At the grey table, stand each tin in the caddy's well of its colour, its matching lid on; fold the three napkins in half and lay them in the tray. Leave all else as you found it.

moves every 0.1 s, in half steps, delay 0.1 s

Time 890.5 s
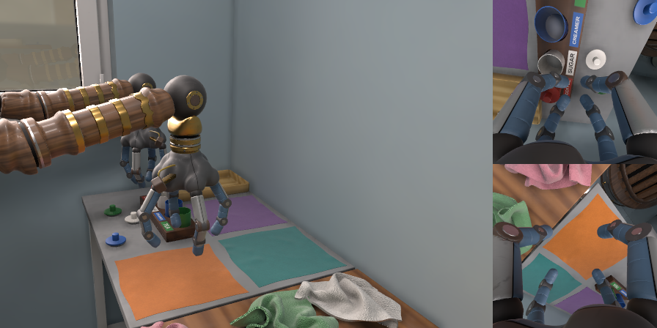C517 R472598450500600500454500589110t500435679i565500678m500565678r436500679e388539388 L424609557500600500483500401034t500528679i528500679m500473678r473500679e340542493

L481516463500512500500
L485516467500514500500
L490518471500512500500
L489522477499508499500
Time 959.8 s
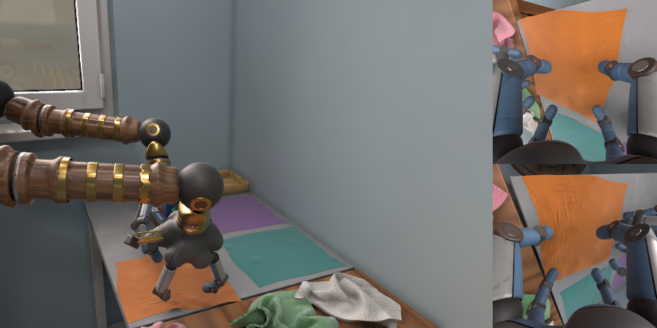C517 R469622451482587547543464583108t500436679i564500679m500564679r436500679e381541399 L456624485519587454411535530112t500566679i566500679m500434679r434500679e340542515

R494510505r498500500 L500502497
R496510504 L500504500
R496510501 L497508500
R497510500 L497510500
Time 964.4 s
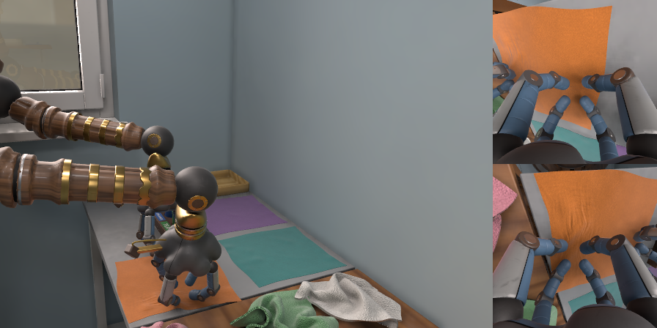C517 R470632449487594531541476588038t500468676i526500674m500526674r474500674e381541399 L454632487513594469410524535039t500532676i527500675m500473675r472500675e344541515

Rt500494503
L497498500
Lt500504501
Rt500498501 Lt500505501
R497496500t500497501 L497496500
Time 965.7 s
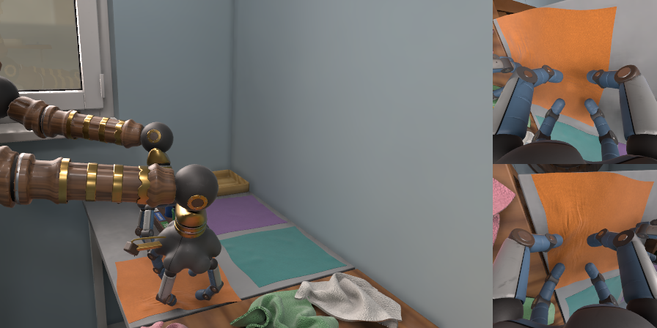C517 R469629450486592536541472587069t500456679i544500679m500544679r456500679e381541399 L455629486515592464410527534067t500544679i543500679m500457679r457500679e343541515

R497496503t500498500i501500500m500501500r499500500 L499496496496502498500t500502500i502500500m500498500r498500500
R497496503504500502500t500494500i506500500m500506500r494500500 L497496497496500498500t500505500i505500500m500494500r494500500
R496494504504500502500t500498500i502500500m500502500r498500500 L497496497496500498500t500503500i502500500m500498500r498500500
R496494504504500502500t500494500i507500500m500506500r494500500 L499496499496500498500t500505500i505500500m500495500r495500500
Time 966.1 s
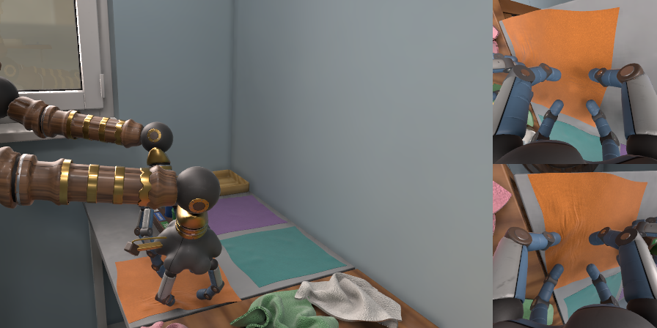C517 R469628451484591539542470586078t500451679i548500679m500548679r452500679e381541399 L455628485515591461411529534076t500548679i547500679m500452679r452500679e342541515

Rt500498500i502500500m500502500r498500500 L499496499496500498500t500503500i503500500m500497500r497500500
R499496501504500502500t500495500i506500500m500506500r494500500 L499496499494500497500t500504500i505500500m500495500r495500500
R497496503t500498500i502500500m500502500r498500500 L500496497t500503500
R497496503504500502500t500495500i506500500m500506500r494500500 L500494497497500497500t500504500i505500500m500495500r495500500
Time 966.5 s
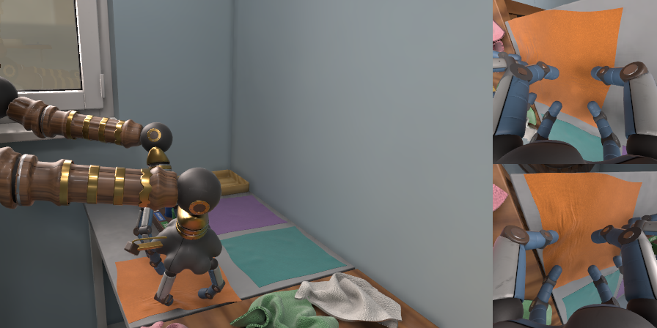C517 R469627451483589542542468585087t500446679i553500679m500553679r447500679e382541399 L455627485516589458411532533085t500553679i552500679m500448679r448500679e342541515

R496496501504500502500t500497500i502500500m500503500r497500500 L499494499496500498500t500504500
R496496501504500502500t500495500i506500500m500506500r494500500 L497496500496500498500t500504500i505500500m500495500r495500500
R497494503504500502500t500497500i503500500m500503500r497500500 L499496499496500498500t500504500
R497496503504500502500t500495500i506500500m500506500r494500500 L499498499496498498500t500504500i505500500m500495500r495500500
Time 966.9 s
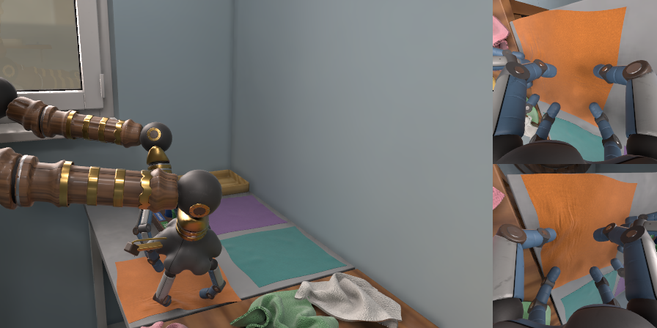C517 R469627452482588545542466584097t500441679i558500679m500558679r442500679e382541400 L456627484517588455411534532096t500558679i557500679m500443679r443500679e342542515

R497498503t500492500i508500500m500508500r492500500 L499498499496498498500t500508500i509500500m500491500r491500500
R497502503503500500500 L497502497t500507500
R497504503t500496500 L499504499499500499500
R497506500 L499506499
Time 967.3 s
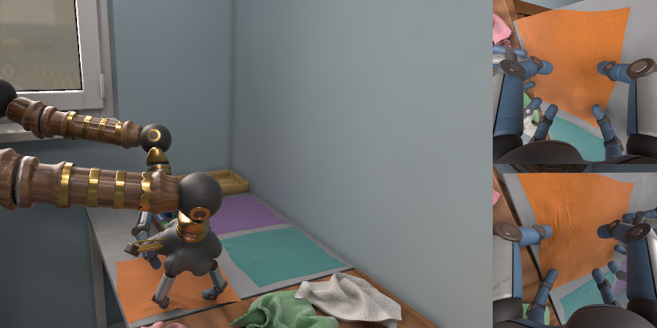C517 R468627452481587546543465583112t500434679i565500679m500565679r435500679e382541400 L456627484518587454411535530111t500565679i565500679m500435679r435500679e341542515

R497506500 L499506501
R497506500 L497506500
R499506501 L497506500
Lt500501500r499501500
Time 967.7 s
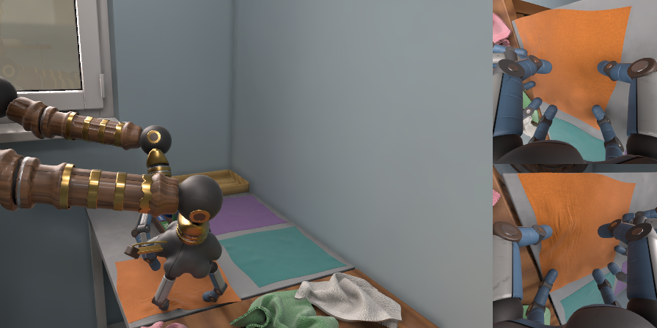C517 R468628452481587546543465583111t500435678i566500679m500566679r434501679e383541401 L456628484518587454411535530111t500565679i566500679m500434679r434499679e342541515

Rr499499500 Lt500502500
Rt500498501 L497506500
Lr499502500
Rt500499501i499500500m500499500r500499501 Lt500501501i499500500m500501500r500502500
R497506500501500499500t500503500i495500500m500495500r505499500 Lt500498500i495500499m500505499r504501499
R497508500500500497500t500509499i486500498m500486498r513499498 L497508503501502499500t500492499i487500498m500513498r513501498
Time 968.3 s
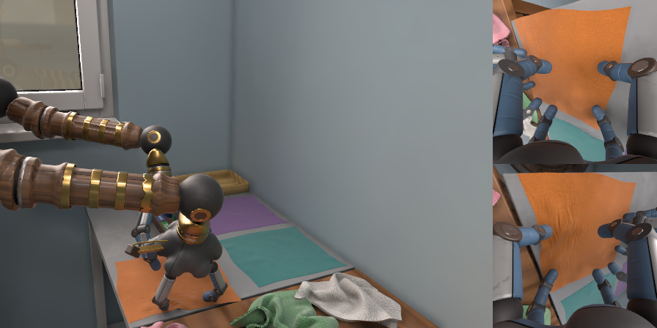C517 R468628452481587545543466584110t500435679i565500679m500565679r435501679e383541401 L456628484518587454411534530110t500564679i565500679m500435679r435499678e342541515

R497508500t500519496i473500494m500473494r527499494 Lt500482497i474500494m500526495r526501495
R500506500500498497500t500526494i466500490m500466490r534500490 L500506503501500499500t500475494i465500490m500534490r535500490
R499502499t500496501i508500502m500508502r492500502 L499502501503500500500t500504501i507500502m500493502r493500502
R497498497500500497500t500490503i515500505m500515505r485500505 L496500501t500509503i514500505m500486505r486500505
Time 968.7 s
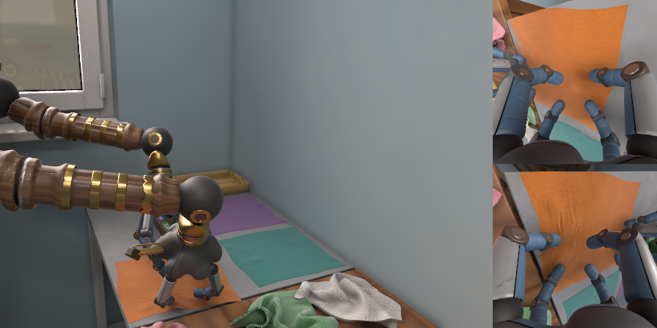C517 R469630452482588544542467584063t500455675i538500673m500538673r462500673e383542400 L456630484517588456411533531064t500545675i538500673m500462673r462500673e343541515

R497500497497500497500t500487504i520500506m500520506r480500506 L493500501504500499500t500513504i520500506m500481506r480500506
Rt500496502i505500501m500505501r495500501 Lt500503502i505500502m500495502r495500502
R497502497497500497500t500496502m500501500r497500501 L496504501503500500500t500503502i502500500m500499500r498500501
R499504496r499500501 L497506503i499500500m500501500
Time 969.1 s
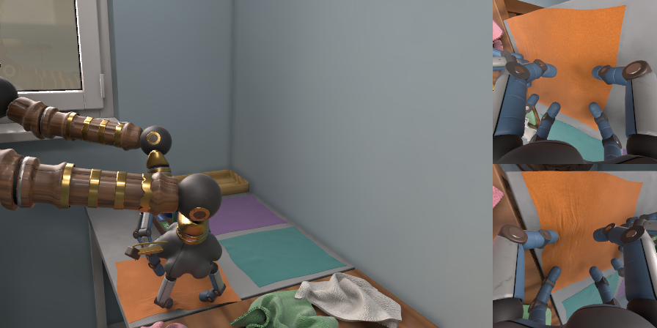C517 R469629452483589543542467585089t500447678i556500679m500556679r446500678e382541400 L456629485517589457411533532089t500553678i556500679m500444679r445499679e342541515

R499506496497502500500t500501500i495500499m500495499r504500499 L497506503504500502500t500499500i494500499m500506499r505501499
R500506497496502498500t500508498i485500496m500484496r515499496 L497506503t500493499i486500497m500514497r513501497
R500506497496500498500t500517495i472500491m500472491r527498491 L496506504503502500500t500485496i475500493m500524493r524501493
R500504497t500523492i466500487m500466487r534499487 L497506503503500500500t500481494i472500490m500528490r527500490
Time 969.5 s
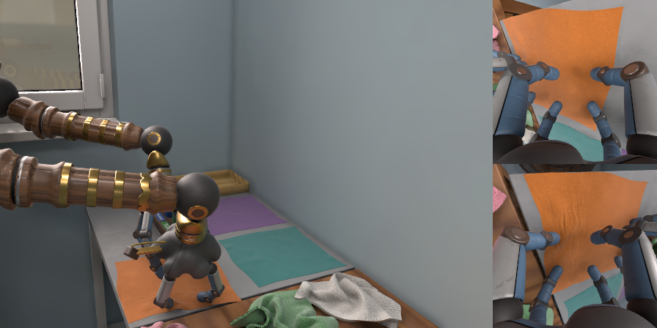C517 R469631451484590540542470585064t500457676i541500675m500540675r460500674e382541400 L455630485516590460411530533067t500545677i542500676m500458676r458500676e343541515

R499500499499500499500t500520493i473500489m500473489r527500489 L499502501503500500500t500484494i478500492m500522492r521500492
R497498497497500497500t500485506i520500508m500520508r480500508 L496498501t500512504i517500506m500483506r483500506
L496498501503500500500m500476509
R497500500m500527510r473500510
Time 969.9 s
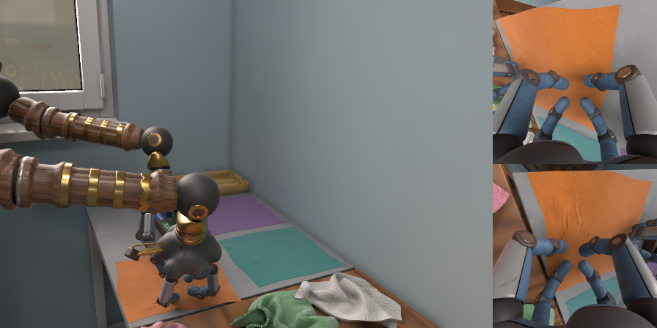C517 R469631450485591539542470586061t500458677i539500676m500539676r461500676e382541399 L455631486516591462410529533065t500543677i541500677m500459677r459500677e343541515

hold
Rt500493502 Lt500505502
R499500501t500492502r495500501 L499500501t500506502r497501501
Rt500491503r495500502
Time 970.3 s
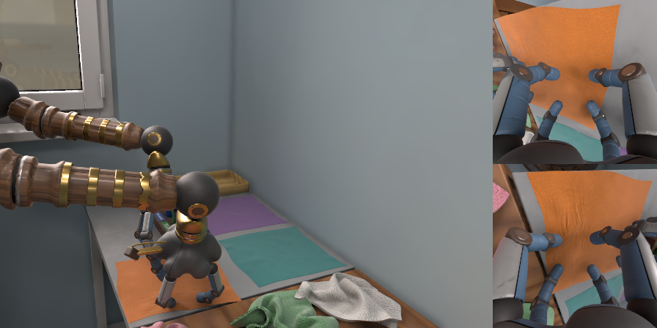C517 R469630451485591539542470586074t500455677i549500678m500549679r453500678e382541400 L455630486515591462410529533075t500546678i549500679m500451679r452500678e343541515

Rt500491503r495500502 L497500500t500507502r497500501
Rt500491503 Lt500507502r497500501
R497502497t500490502r495500501 Lt500507502r497500501
Rt500490502 Lt500507502
R496504498r495500501 L496504501
R496506498 Lt500507502
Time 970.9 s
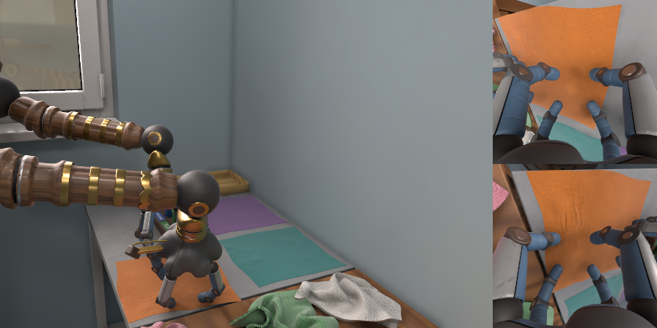C517 R470630451485591539542470586077t500452678i549500678m500549679r451500679e382541400 L456630486515591462410529533077t500548678i549500679m500451679r451500679e344541515

Rt500490503 L496506498
R494506500
R496506501 L497506497t500508502
R494506503t500489503 L497506494r497500501
R493506504 L497506494
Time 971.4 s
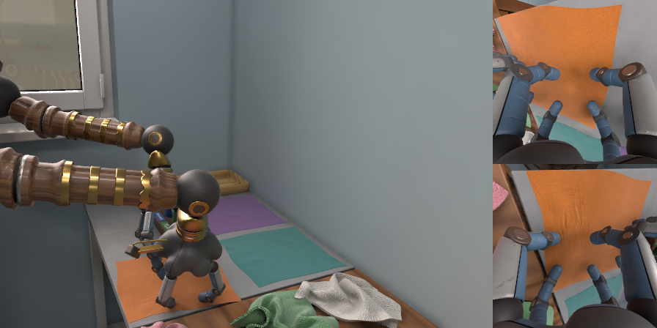C517 R470630451485591538542471586078t500452679i549500678m500549679r450500679e382541400 L456630486515591462410529533078t500549679i549500679m500451679r451501679e344541515

R491506505 L497506491
R491506505 L497506491t500507503
R490508507 L496506490
R490508507 L496506490r498499500
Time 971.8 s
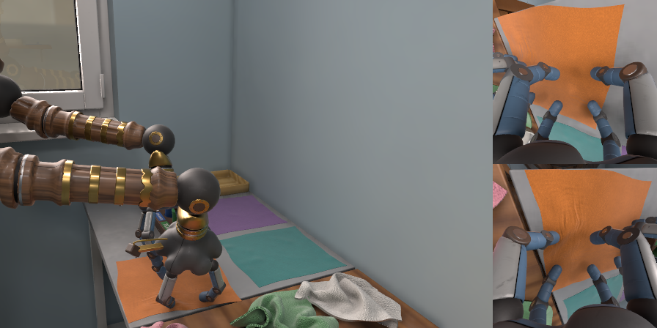C517 R470630452485592537541471586080t500450679i549500678m500549679r449499679e382541400 L456630485515592463410528534080t500551680i549500679m500451679r449500680e345541515

R490508507 L496508490r501500499
R490508507r500501500 L498508489t500504501r502500499
R488508508
Rt500493502r501501500 L496508490t500503501
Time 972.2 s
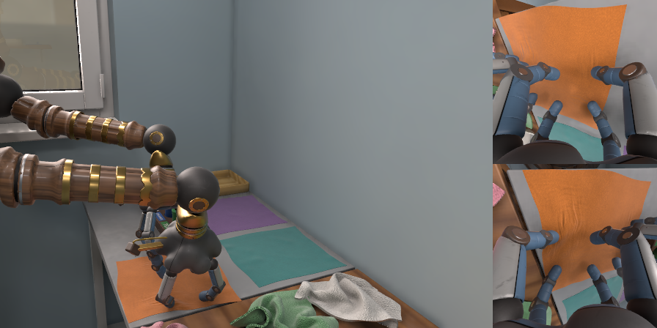C517 R469630452485592537541472587081t500448679i549500678m500549679r448500679e382541400 L457630484514592463410527535081t500552680i549500679m500451679r450500679e346541515

R491508505t500494502r502500500 Lt500502501
R491508505 L496508493
Rt500495502 Lt500501500
Rt500496502r501500500
Lt500500501
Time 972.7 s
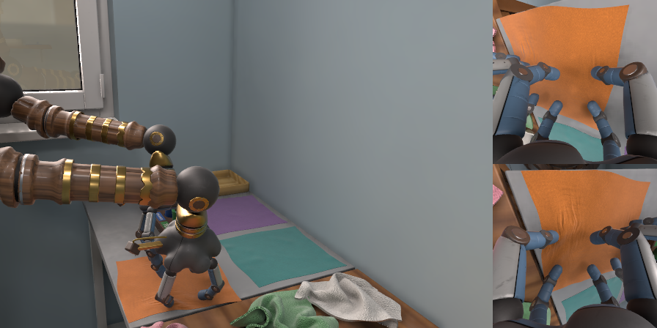C517 R469630453485592537541472587081t500449679i549500678m500549679r450500679e382541400 L457630484514592463410528534081t500552679i549500679m500451679r450500679e346541515

Rt500497501 L496506496t500500501
L494502500t500499500
Rt500497501 L493500504
L491496514
Rt500498501 L488492522
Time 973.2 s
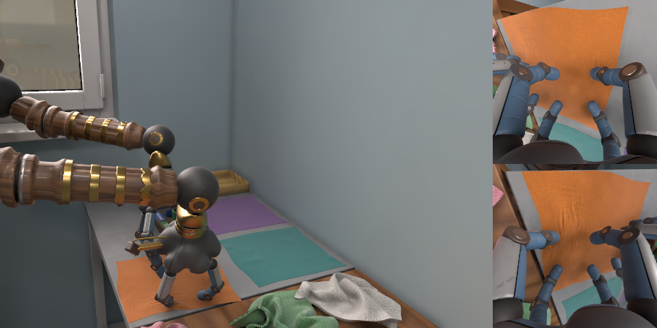C517 R469630453485592537541472587080t500449679i549500678m500549679r450500679e382541400 L456630484514592462410528534079t500550679i549500679m500451679r450500679e345541515

L486492529t500499500
L485498534t500499500
Rt500499501 L486502532
L488506528
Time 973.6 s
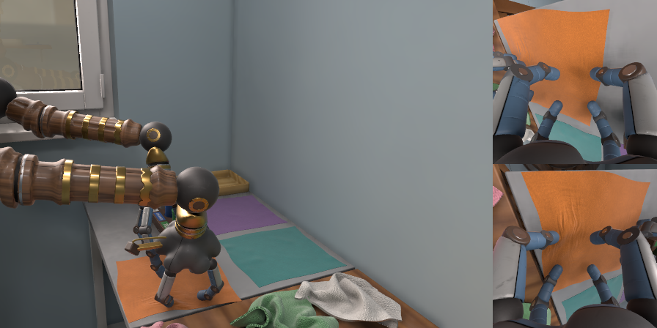C517 R469630453485592537541472587080t500449679i549500678m500549679r450500679e382541400 L453629491515591462410529533078t500549679i549500679m500451679r450500679e340542515

L491508520
L493510510
Rt500499501 L496510504
L497510503
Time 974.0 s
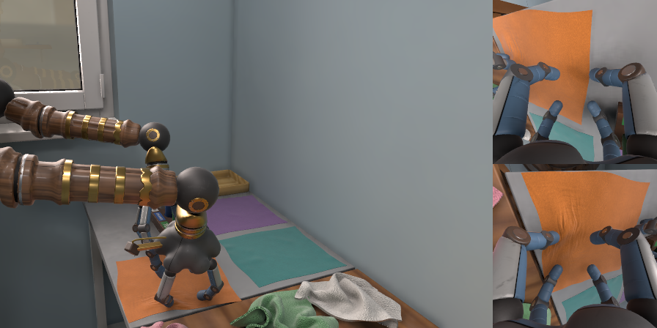C517 R469630453485592537541472587079t500450679i549500678m500549679r450500679e382541400 L452630494515591462410529533076t500547678i549500679m500451679r451499678e340542516

Rt500499501 Lt500504501
L499510501
Lt500505501r500503501
Rr501499499 Lt500506502
Lr499504501
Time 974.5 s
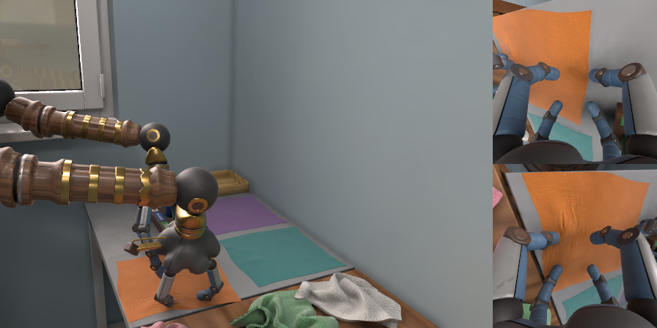C517 R468630453485592537541472587079t500451679i549500678m500549679r451500679e382541400 L452630495515591462410528533076t500546678i549500679m500451679r452498678e340542516

R494506508 L500508497t500507502
R494506511 L500506494t500507503r498504502
R493506513 L500506492t500507503r498504502
R491506514 L500504489
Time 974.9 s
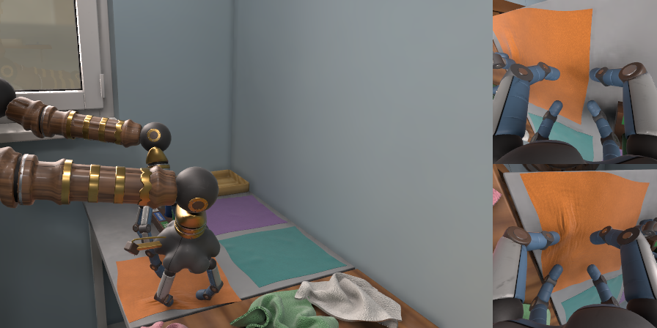C517 R468630454484592537541472587079t500451679i549500678m500549679r452500678e382541400 L453630494515592463410528533078t500549679i549500679m500451679r452501679e341542516

R492506515 Lt500506502
R492506515t500499501 Lr498500500
R491506517 L495508491t500504501r498499500
R490506518 Lr498498500
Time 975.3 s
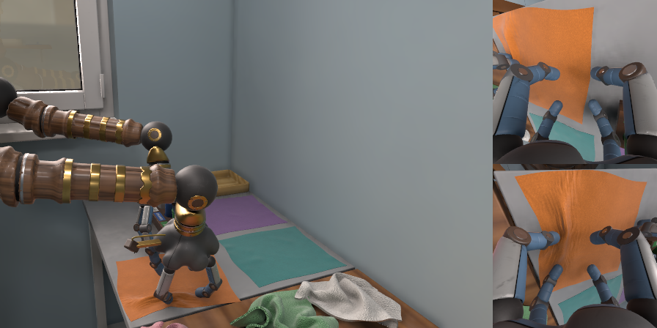C517 R467630456484592537541472587078t500451679i549500678m500549679r452500678e382541400 L453630494514592463410528534080t500550679i549500679m500451679r451503679e341542516

R490506518 Lr498498500
R490506518 Lt500503501r498497500
R490506518
R490506515 Lr499498500
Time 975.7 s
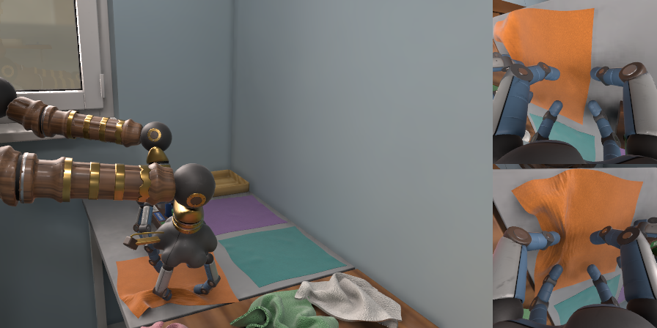C517 R466630459485592537542472587078t500451679i549500678m500549679r452500678e381541400 L453630494514592463410528534079t500550679i549500679m500451679r450500679e341542516

R490506515
R490506515
R493506513 Lr501500500
R494506508
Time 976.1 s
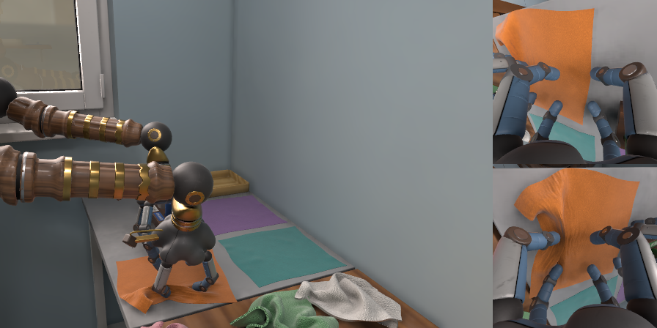C517 R465630461485592537541472587078t500451679i549500678m500549679r452500678e381541400 L453630494514592463410528534079t500550679i549500679m500451679r449499679e341542516

R493506507 Lt500503501
R494506505
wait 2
R496506501t500498501 L497504494
R497506500 L497502494t500502502
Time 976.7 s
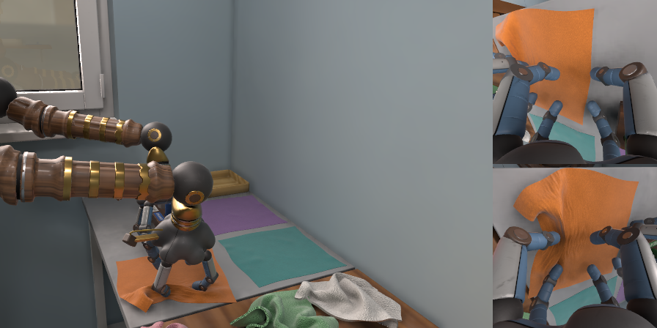C517 R465630461484592537541472587078t500451679i549500678m500549679r452500678e381541400 L453630493514592463410528534079t500550679i549500679m500451679r450499679e341542516

R499506496 L496500496
R500506492 L496496496t500504501i502500500m500498500r499501500
R502506487 L499496496
R505504485t500495501 L499496496501500499500r499500500
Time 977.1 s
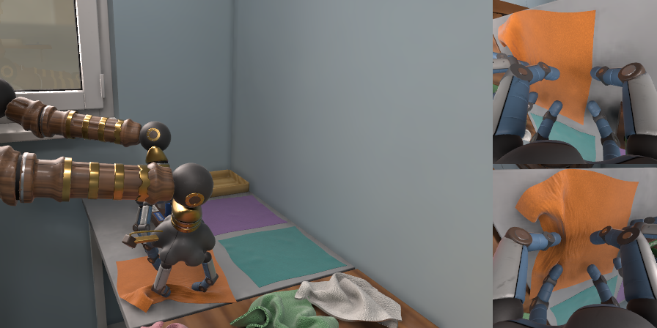C517 R465630460484591538542471586075t500454678i549500678m500549679r452500678e381541399 L452629493515591462410529534083t500553680i550500679m500450679r450500679e340542515

R506504483t500494502r499500501 L499496496503502500500t500502499i502500500m500498500r498500500
R503504483t500493502 L499496496503502500500t500500499i503500500m500498500r497500500
R502504484 L497494494503502500500t500501499i503500500m500497500r497500500
R502504484t500492502r498500501 L496496493i503500500m500497500r497500500
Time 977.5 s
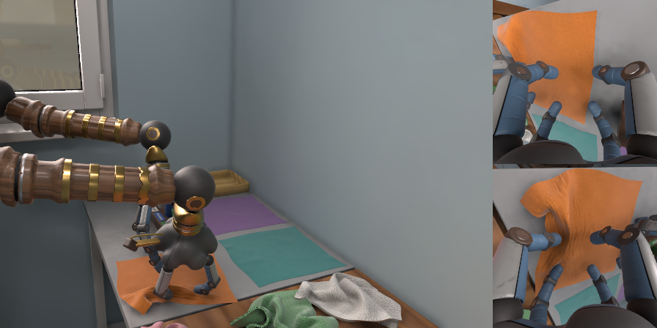C517 R467630458484591539542471586075t500454678i549500678m500549679r452500679e381541400 L452629492514592464411528535086t500554679i552500679m500448679r448500679e340542515

R503504483 L497496491504500502500t500502500i503500500m500497500r497500500
R503504483t500491502 L496496490504502502500t500502500i503500500m500497500r497500500
R502506484 L498496489t500503500i503500500m500497500r497500500
R502506484r498499500 L498498489501502501500
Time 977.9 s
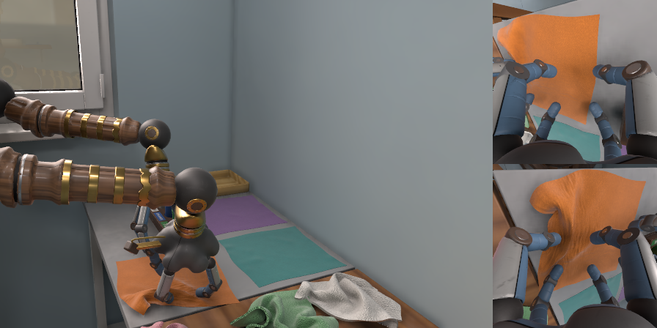C517 R468630455484591539542470586076t500454678i549500678m500549679r452501679e382541400 L452628490513593466411526537093t500557679i556500679m500444679r444500679e341542515

R503504483t500490502r497498500 L498500489504502502500t500502500i503500500m500497500r497500500
R503504483 L498500489t500502500m500497500
R502506487t500490502r497498501 L496498490i502500500
R500506489t500490502 L496498493
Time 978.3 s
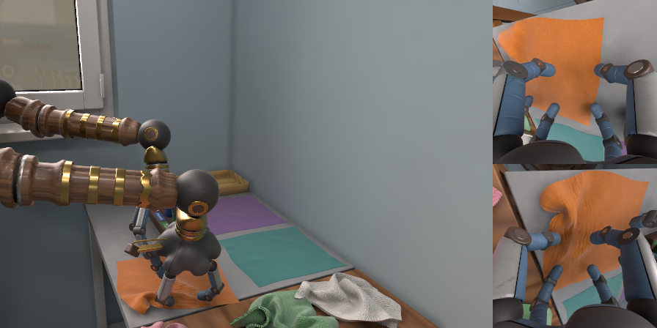C517 R469630452484591539542471586077t500453678i549500678m500549679r451501678e382541400 L452628488512594467411525538099t500559679i559500679m500441679r441500679e341542514

hold
L499500499501500501500
Rt500490502
Rr497497500 L500498500
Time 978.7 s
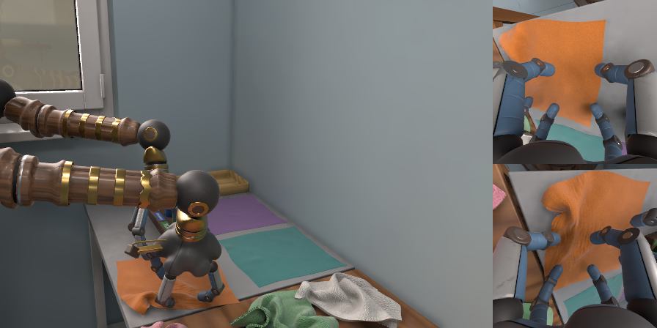C517 R469630452485591539542471586077t500452678i549500678m500549679r451501679e382541400 L452628487511594468411524539099t500559679i559500679m500440679r441500679e341542514

hold
Rt500490503r497497501
Rr497498501
Rt500489503 L500500500
R497506494
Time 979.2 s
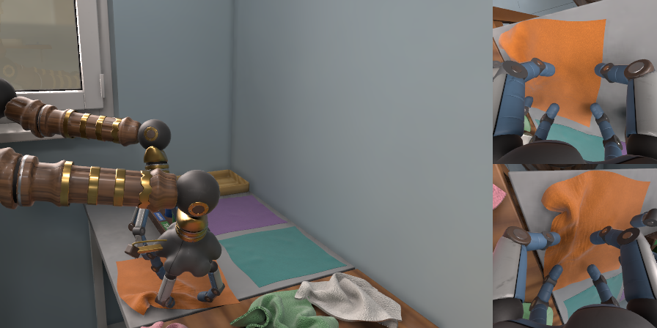C517 R469630452485591539542471586077t500452678i549500678m500549679r451500679e382541400 L452628487511594468411524539099t500559679i559500679m500440679r441500679e342541514

hold
hold
R497496494
R497490494t500487502i503500500m500502500r494498501 L500500500500502500500
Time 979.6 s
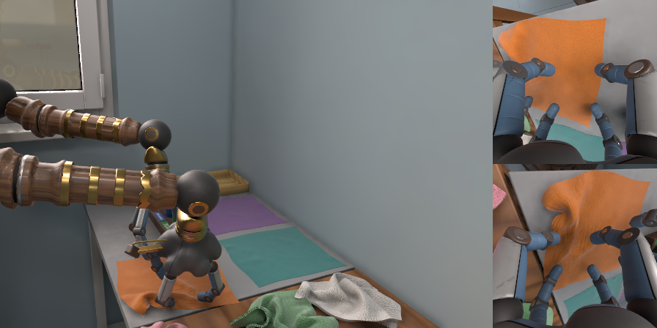C517 R469630451485591539542471586081t500449679i549500678m500549679r450499679e382541400 L452628487511594468411524539099t500559679i559500679m500440679r441500679e342542514

R497490497499508499500t500490501r497500500
R497494500496516498500t500493500i504500500m500504500r498501499 L500498500499504499500
R494496500496516498500t500503499 L499498501
R496498498496518498500i504500501m500505500r497501500 L500500503500502500500
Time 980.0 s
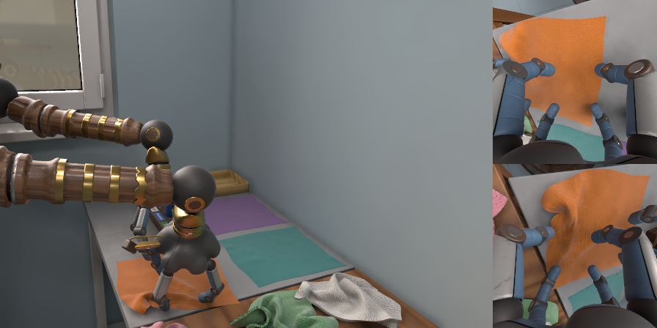C517 R469628450489592537549472582094t500439680i553500678m500552679r447499679e379540398 L453628487511594467412525541099t500559679i559500679m500440679r441500679e343541515

R496498498496518498500t500505499 L501502501500504500500
R496498498496518498500t500500499i504500500m500504500r496501500 L501500501
R496498496496518498500i503500500m500503500 L501500501500502500500
R496498496496516498500t500498500i503500500 L501500501500504500500
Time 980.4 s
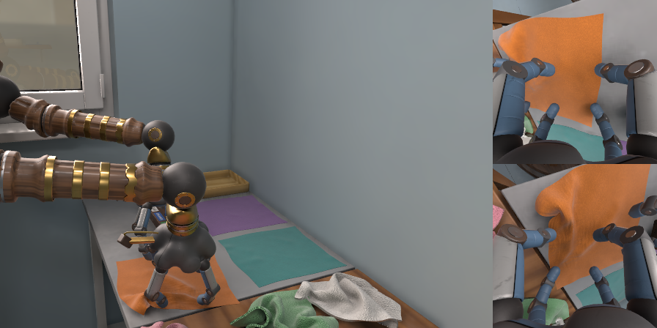C517 R469628450495593535561475575095t500442679i557500679m500557679r443500679e375539397 L453629488510594467413524542099t500559679i559500679m500440679r441500679e344541515

R494498497497512500500m500502500r498500500 L501498501
R496500498499508499500
R497504500 L499504501
R497506500 L497506500
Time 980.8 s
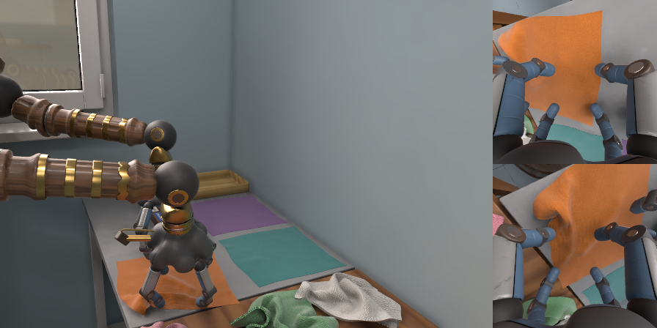C517 R469629449498594534565476572098t500441679i558500679m500559679r441500679e373539396 L454629488510594467413524544099t500559679i559500679m500440679r441500679e345541515

R497506500 L497506500
R499506499 L497506500
R499504499 L497504500
R499504501 L497504500
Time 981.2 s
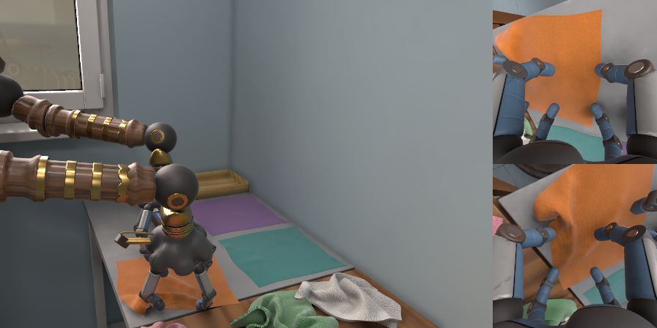C517 R469630449497594534565476572097t500442679i558500679m500559679r441500679e373539397 L454630488509594467413524544099t500559679i559500679m500440679r441500679e346541516

hold
L497504500
hold
hold
R499504499t500501500i497500500m500498500r502500500 L497506500501502499500t500499500i498500500m500503500r502501500
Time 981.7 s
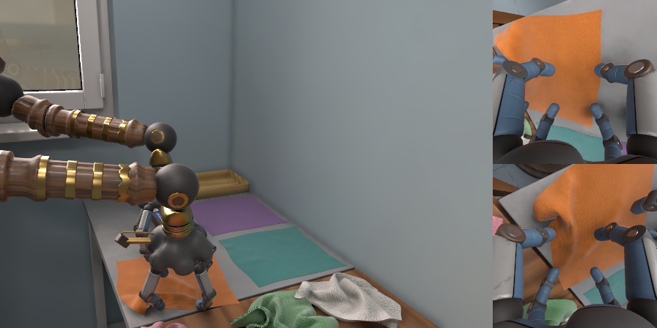C517 R469630449497594534566476572097t500442679i558500679m500559679r441500678e374539397 L454630488509594467413524544099t500559679i559500679m500440679r441499679e346540516

R497504497500500500500t500505499i491500498m500492498r508500499 L497506503t500494499i492500498m500509498r508501498
R499506496499500499500t500509498i486500497m500486497r514500497 L497506503500500500500t500491498i486500497m500514497r514501497
Rt500511498i485500496m500484497r515499497 L498506504t500489498i485500497m500515497r516500497
R499502499499498499500t500510498i488500497m500488497r512500497 L497504503501500499500t500490499i488500498m500512498r513500498
